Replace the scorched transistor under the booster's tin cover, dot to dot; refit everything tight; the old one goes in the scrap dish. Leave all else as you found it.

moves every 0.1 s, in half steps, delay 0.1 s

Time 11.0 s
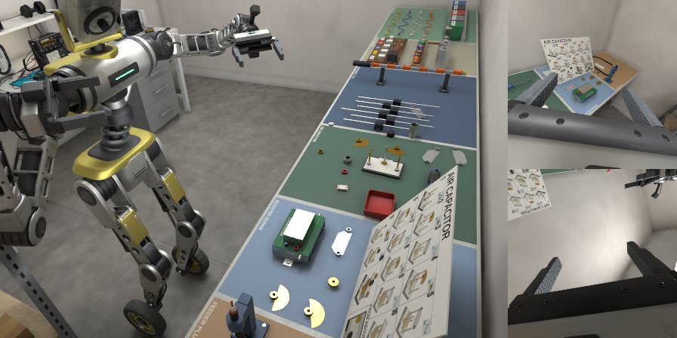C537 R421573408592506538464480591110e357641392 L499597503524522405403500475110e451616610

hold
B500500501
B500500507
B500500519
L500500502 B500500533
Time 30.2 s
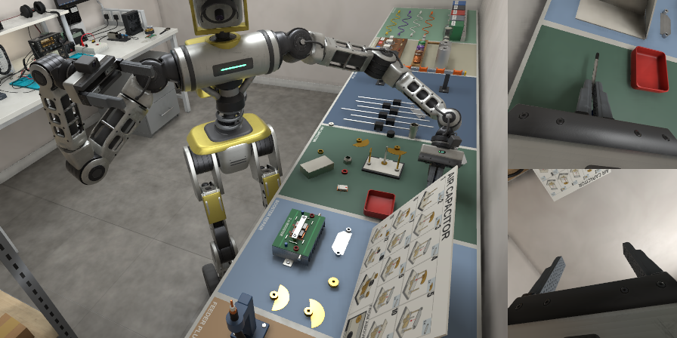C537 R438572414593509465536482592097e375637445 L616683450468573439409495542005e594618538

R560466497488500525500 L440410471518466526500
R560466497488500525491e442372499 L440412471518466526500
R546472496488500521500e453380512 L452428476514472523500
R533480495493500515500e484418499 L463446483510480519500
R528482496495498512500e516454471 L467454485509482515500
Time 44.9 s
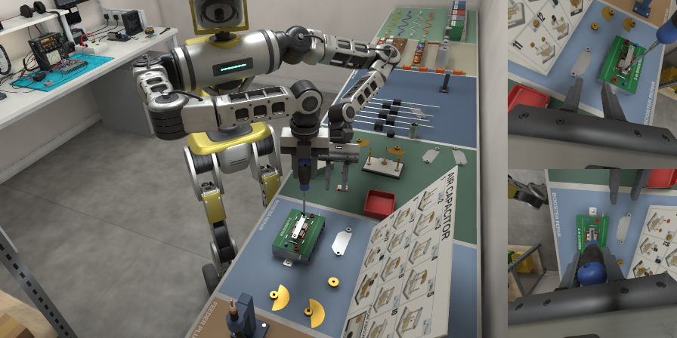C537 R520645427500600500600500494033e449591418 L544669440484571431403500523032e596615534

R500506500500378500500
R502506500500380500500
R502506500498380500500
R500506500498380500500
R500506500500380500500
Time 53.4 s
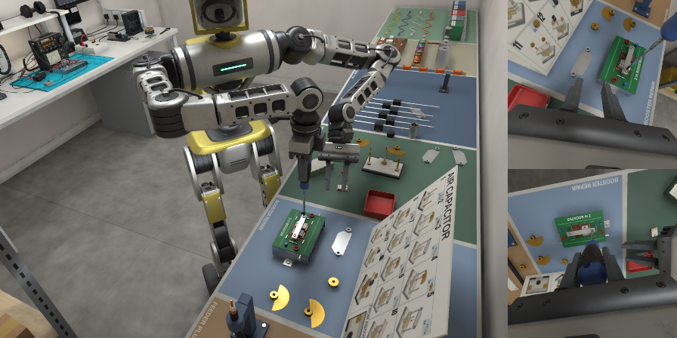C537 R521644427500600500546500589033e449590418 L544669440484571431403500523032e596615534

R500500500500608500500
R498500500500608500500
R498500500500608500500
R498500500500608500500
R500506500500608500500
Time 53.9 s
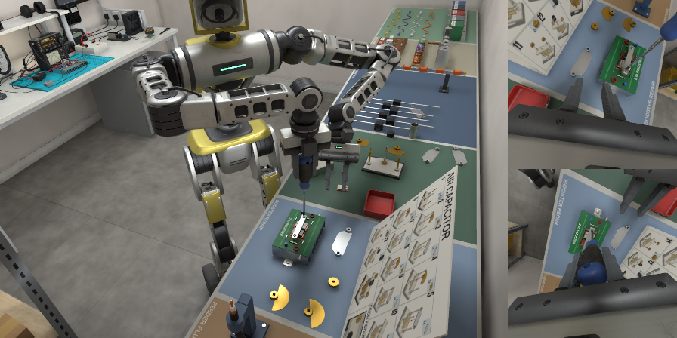C537 R520644427500600500600500496033e449589418 L544669440484571431403500523032e596615534

R500514502500600500500
R500510502502562500500
R500506500500522500500
R500506500500504500500
hold
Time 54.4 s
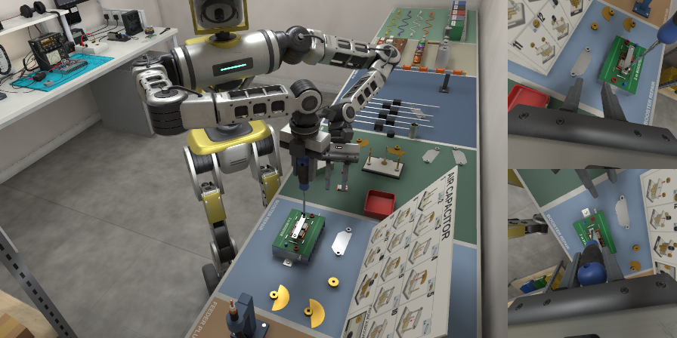C537 R520645427500600500581500441033e449589418 L544669440484571431403500523032e596615534

R500506500500490500500
R500506498500450500500
R500506498500406500500
R500506498500384500500
R500506498500380500500
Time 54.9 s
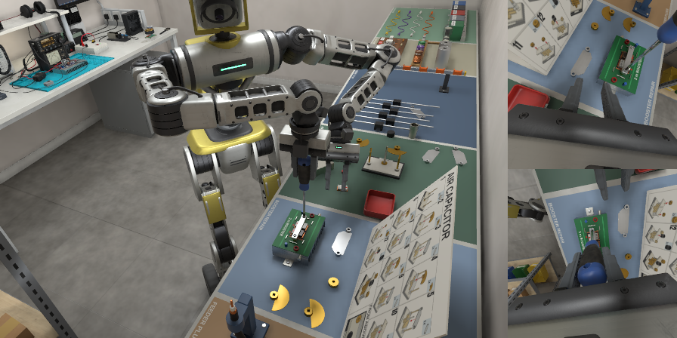C537 R520645427500600500596500473033e449589418 L544669440484571431403500523032e596615534

R502506500500380500500
R502506500498380500500
R500506500498378500500
R500506498500378500500
R500506498500380500500
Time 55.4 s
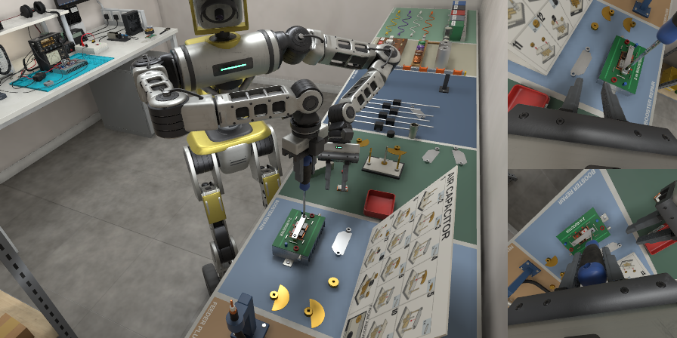C537 R521645427500600500567500575033e449591418 L544669440484571431403500523032e596615534

R500506500498380500500
R500506500498380500500
R500506500500380500500
R500506500500378500500
R500506500498378500500
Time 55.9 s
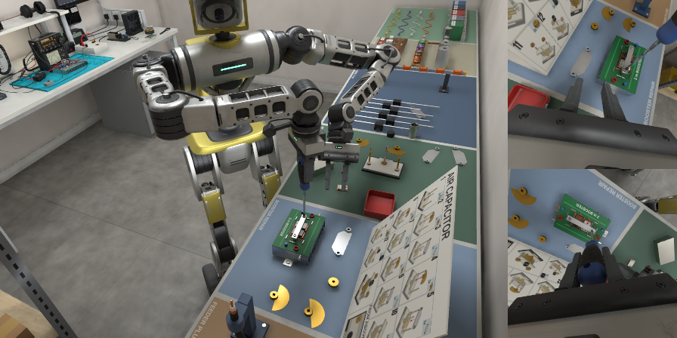C537 R521645428500600501452500588033e449592418 L544669440484571431403500523032e596615533

R500506500498380500500
R500506500500380500500
R500506498500380500500
R500506500500380500500
R498506500500378498500
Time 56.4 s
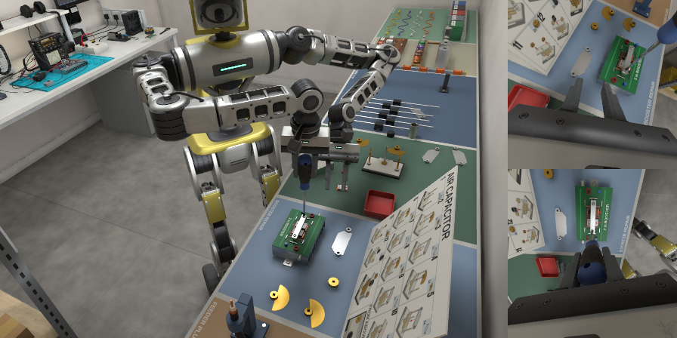C537 R521645428499600500400499495033e450592418 L544669440484571431403500523032e596615534

R498506500500378498500
R500506498500380500500
R500504500500396500500
R500494500500474500500
R500486500500558500500
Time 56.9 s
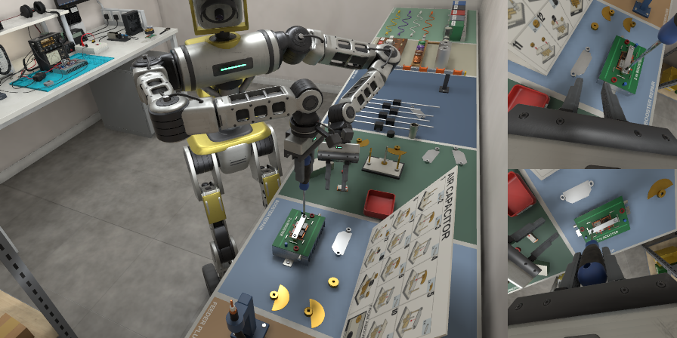C537 R520645428500600500448500415033e449592418 L544669440484571431403500523032e596615534

R502488500500598500500
R502498500500606500500
R502504500500608500500
R502502500500608500500
R500500500500608500500
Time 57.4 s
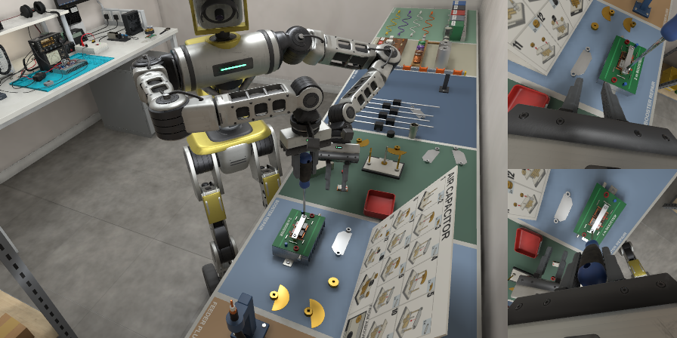C537 R521644428499600500400500490033e450591418 L544669440484571431403500523032e596615533

R500498498500608500500
R500500498500608500500
R500500500500608500500
R500500500500608500500
R500500498500608500500
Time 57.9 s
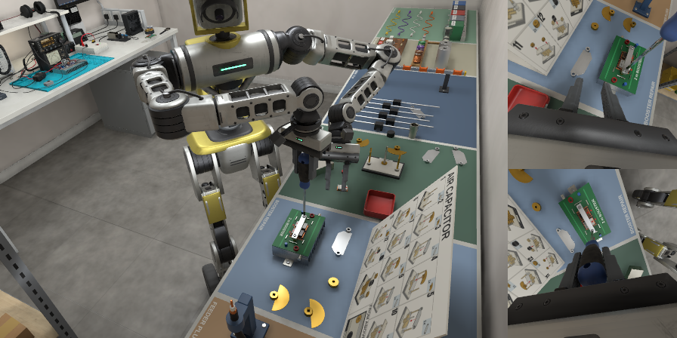C537 R521644427500600500432499573033e449591418 L544669440484571431403500523032e596615533

R500500498500608500500
R500498498500608500500
R500498500500608500500
R500500500500608500500
R498500500500608500500
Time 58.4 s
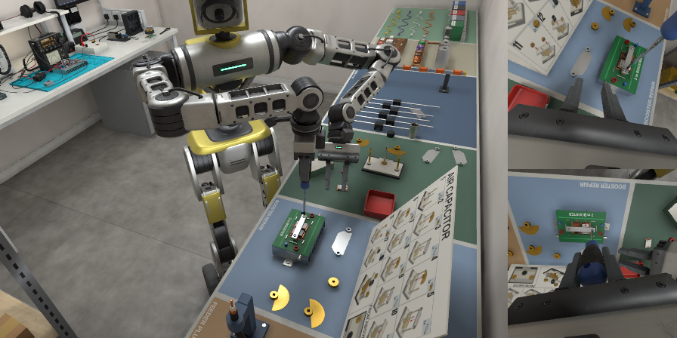C537 R521644427500600500537500593033e449590418 L544669440484571431403500523032e596615534

R498500498500608500500
R498500498500608500500e498488500
R500500500500608500500
R500498502500608500500
R498502502500608500500
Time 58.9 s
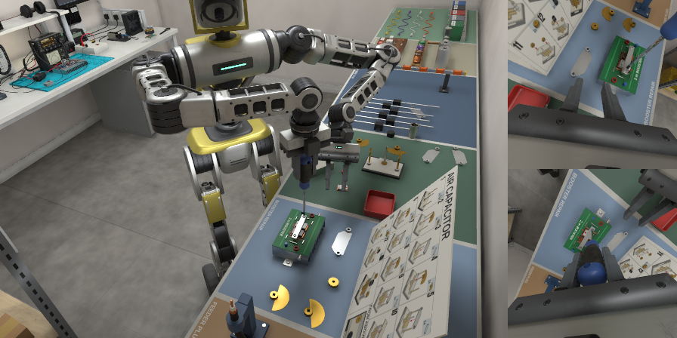C537 R521644427500600500599500516033e449587418 L544669440484571431403500523032e596615533

R498508502500608500500
R500512500502600500500
R500508500502562500500
R500506500500522500500
hold
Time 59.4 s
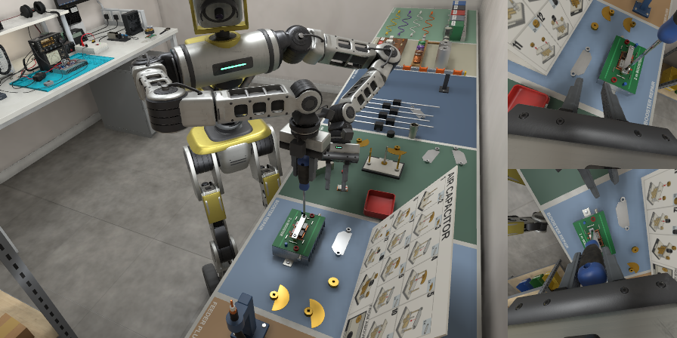C537 R520645427500600500582500442033e449587418 L544669440484571431403500523032e596615533

R500506500500500500500
hold
R500506500500490500500
R500506500500448500500
R502506500500404500500
R502506498500384500500
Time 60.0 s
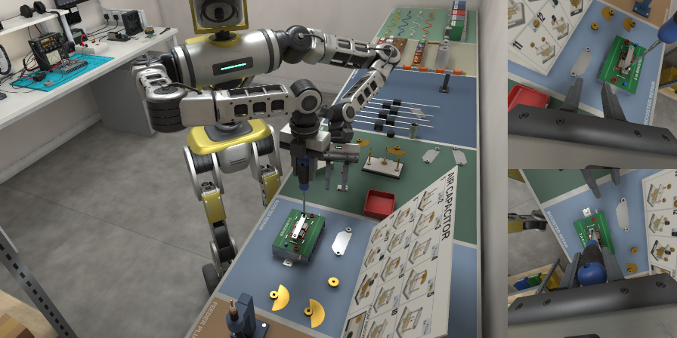C537 R520645427500600500593500463033e449588418 L544669440484571431403500523032e596615533

R502506500500380500500
R500506500500380500500
R500506500500380500500
R500506500500380500500
R500506500500380500500
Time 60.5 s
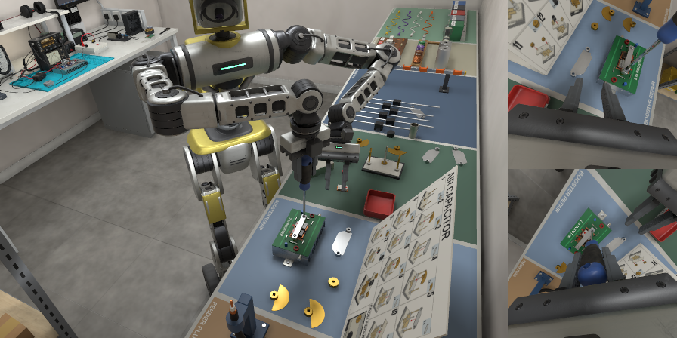C537 R521645427500600500581500558033e449589418 L544669440484571431403500523032e596615533

R500506500500380500500
R500506500498378500500
R500506500498378500500
R500506500500380500500
R500506498500380500500
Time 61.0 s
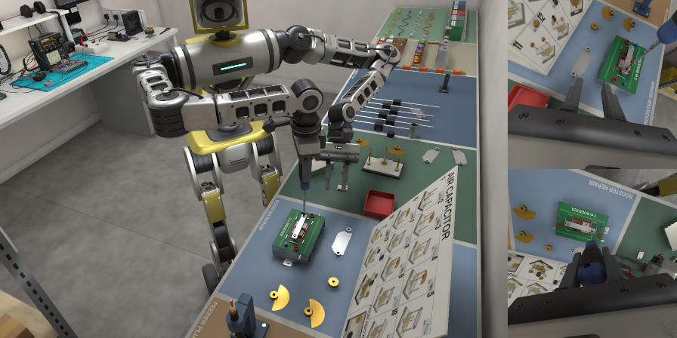C537 R521645428500600500472500596033e449590418 L544669440484571431403500523032e596615533

R500506500498380500500
R500506500498380500500
R500506500500378500500
R500506498500378500500
R500504500500380500500
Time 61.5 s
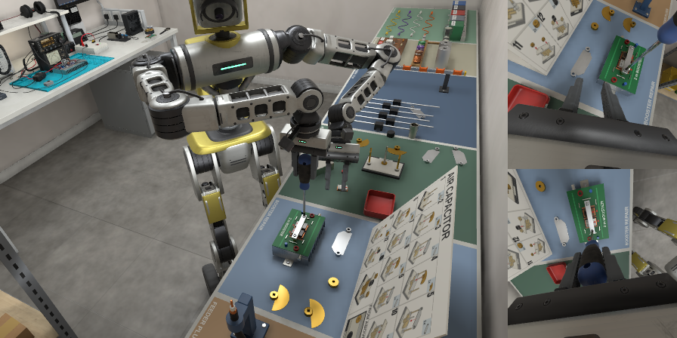C537 R521645428500600500401499517033e450591418 L544669440484571431403500523032e596615533

R500506500500380498500
R498506500500380498500
R500506498500380498500
R500504498500394500500
R500494500500474500500
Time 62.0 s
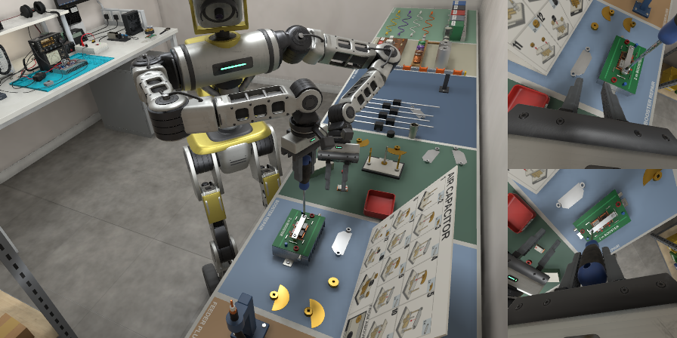C537 R520645428500600500440500420033e449592418 L544669440484571431403500523032e596615533

R500486500500560500500
R502488500500600500500
R502498500500610500500
R502504500500612500500
R500502500500610500500
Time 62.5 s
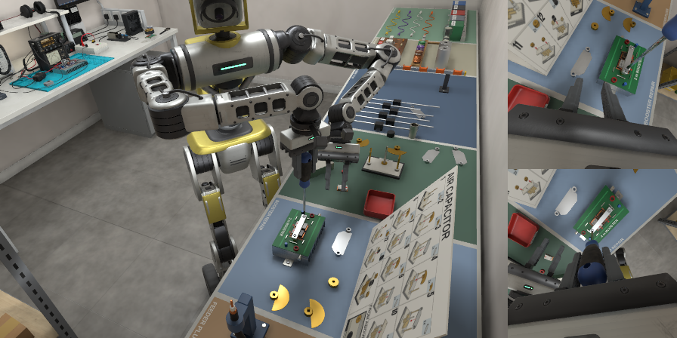C537 R521643428500600500404500472033e449591418 L544669440484571431403500523032e596615533

R500500500500610500500
R500498500500610500500
R502500498500610500500
R502500498500610500500
R500500500500610500500
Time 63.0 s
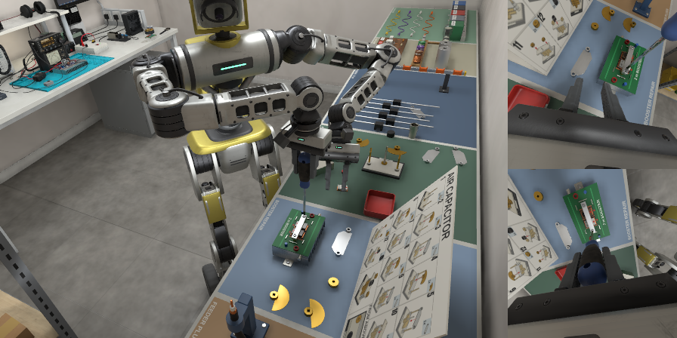C537 R521644427500600500428500569033e450590418 L544669440484571431403500523032e596615533

R500500500500610500500
R500500498500610500500
R500500498500612500500
R498506500500612500500
R498512500500602500500
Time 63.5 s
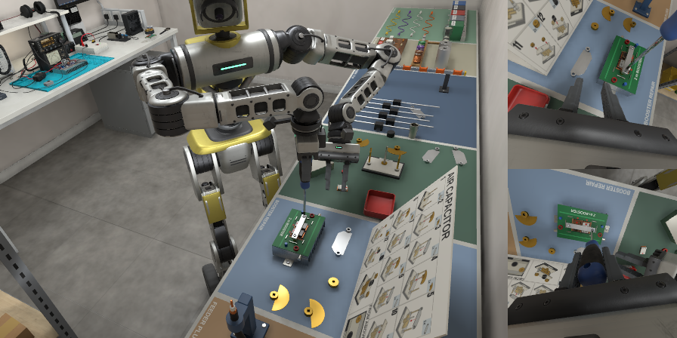C537 R521644427500600500524500597033e449589418 L544669440484571431403500523032e596615533

R500510498500564500500
hold
hold
hold
R500506500498452500500
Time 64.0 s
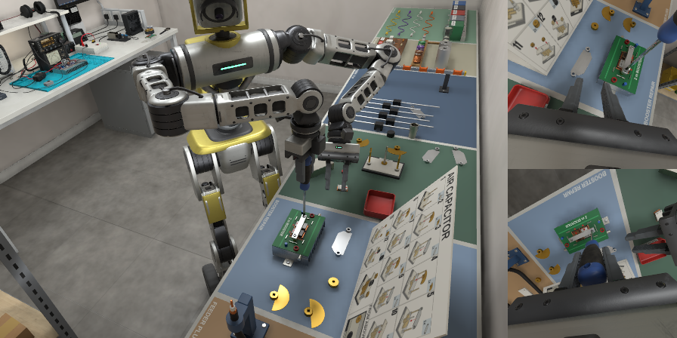C537 R521645427500600501559500581033e449589418 L544669440484571431403500523032e596615533

R500506502498406500500
R500506502498390500500
R500506500500388500500
R500506500500386500500
R500506500500386500500
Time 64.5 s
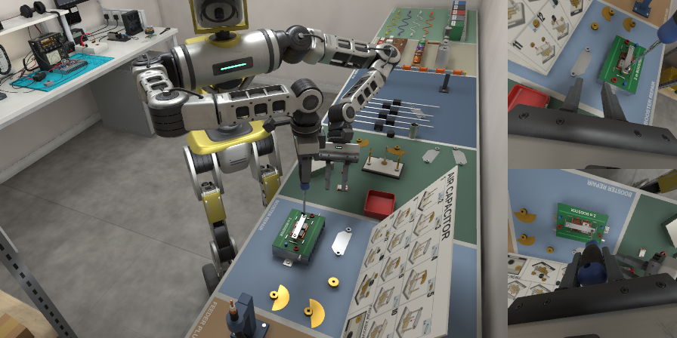C537 R521645427500600500478500598033e449590418 L544669440484571431403500523032e596615533

R500506500500388500500
R498506500500388500500
R498506500498386500500
R498506500498386500500
R500506500500388500500
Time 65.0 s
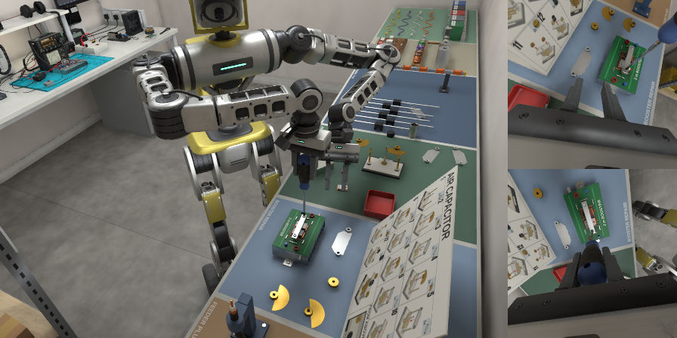C537 R521645428500600500408500539033e449591418 L544669440484571431403500523032e596615533

R500506500500388500500
R498506500500386500500
R498506500498386500500
R500506498498386500500
R500504498500402500500
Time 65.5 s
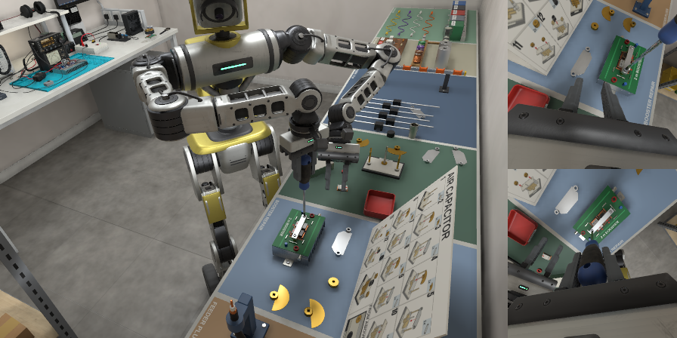C537 R520645428500600500420500440033e449592418 L544669440484571431403500523032e596615533

R500494500500480500500
R500486500500560500500
R500484500500598500500
R500492498500606500500
R499496492500608500500
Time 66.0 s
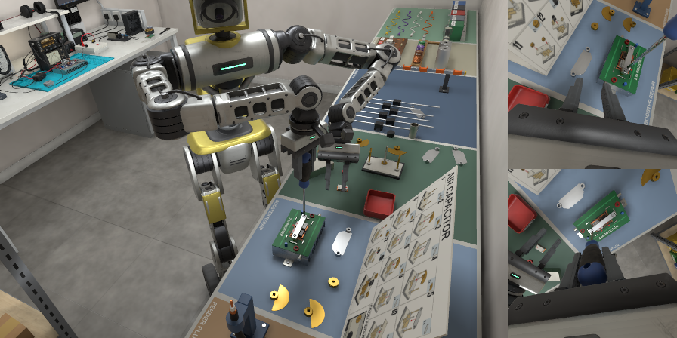C537 R520642427500600500413500451033e449590418 L544669440484571431403500523032e596615533

R495498488500608500500
R493500485500608500500
R493500483500608500500
R491500481500608500500e488490497
R490500477500608500500
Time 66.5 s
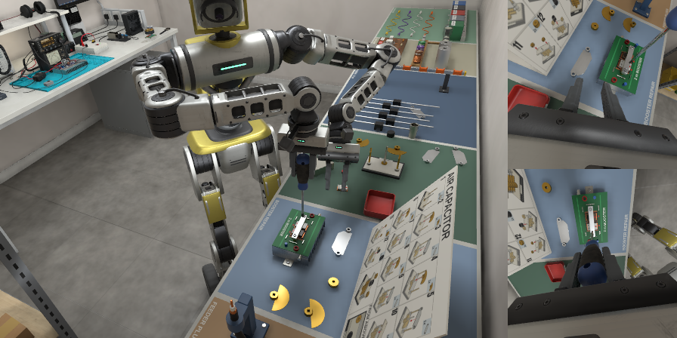C537 R519642424500600500408500540033e447590417 L544669440484571431403500523032e596615533

R490498475500608500500
R490500477500608500500
R490500477500608500500
R490500477500608498500
R490500477500608498500
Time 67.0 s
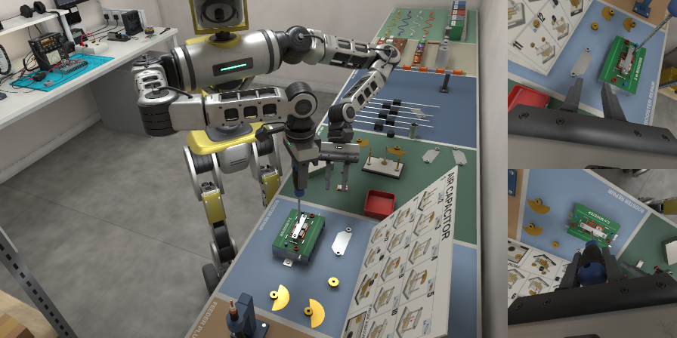C537 R516642417500600500497500600033e443588416 L544669440484571431403500523032e596615534

R490500479500608500500
R490498481500608502500
R491500483500608500500
R493500487500608500500
R495500492500608500500
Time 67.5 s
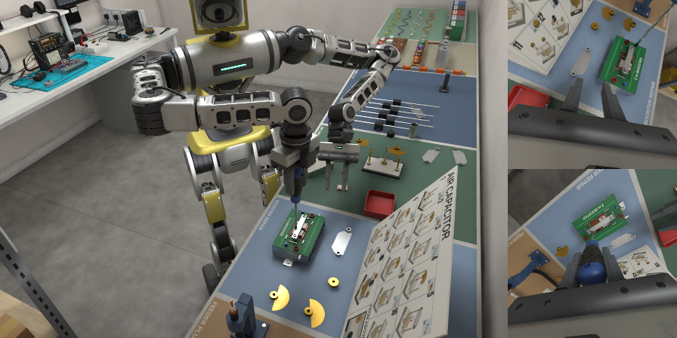C537 R513642412500600500578500562033e441587416 L544669440484571431403500523032e596615534

R497506494500608500500
R498514498500606500500
R498518500500606500500e502498500
R500516502500600500500e500492502
R500508502500564500500e502498500
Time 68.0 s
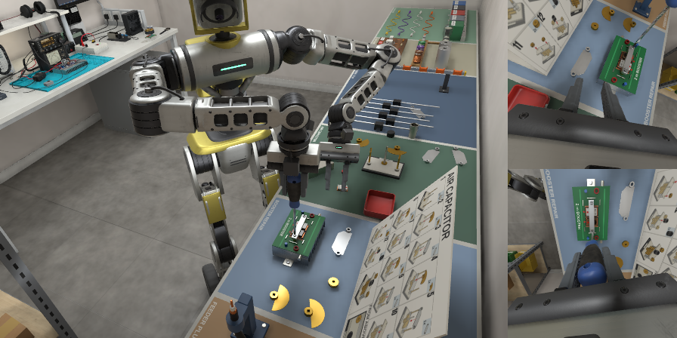C537 R512645411500600500590500457033e441586416 L544669440484571431403500523032e596615533

Re500502500
hold
hold
R500504498500450500500
R500504498500400500500
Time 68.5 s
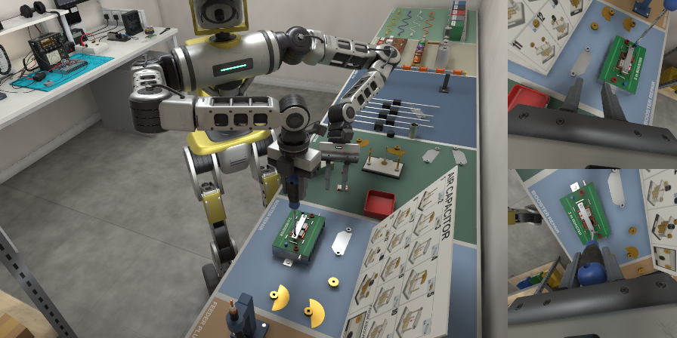C537 R512646411500600500581500441033e441586416 L544669440484571431403500523032e596615534

R500504498500382500500
R502504500500380500500
R502504500500380500500
R502504500500380500500
R500504500500380500500
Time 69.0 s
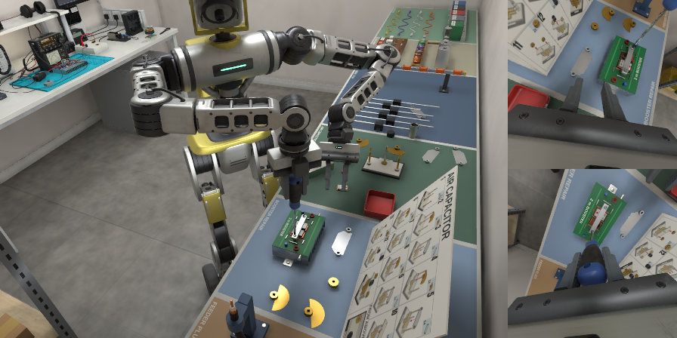C537 R513646411500600500587500548033e441588415 L544669440484571431403500523032e596615534

R500504500500380500500
R500504500500378500500
R500504500500378500500
R500504502500380500500
R500504502498380500500
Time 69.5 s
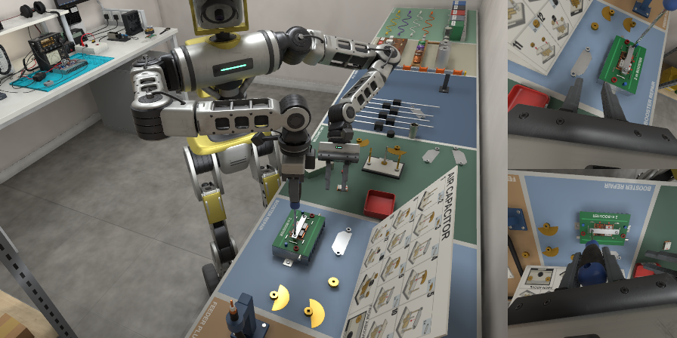C537 R513646411500600500494500600033e441590415 L544669440484571431403500523032e596615534

R500504500500380500500
R498504500500380500500
R498504500500380500500
R498504500500380500500
R498504500500378500500
